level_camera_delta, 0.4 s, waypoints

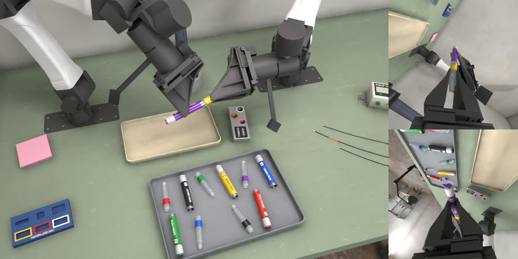R -33 551 489, 57 78 -25, -32 49 81, 15. L 38 544 519, -97 6 -23, 6 -88 -47, 14. Camera 714, -1 78 62, 100 1 0

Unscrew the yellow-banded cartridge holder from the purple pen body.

R499499499500501500490 L500500499550490524490
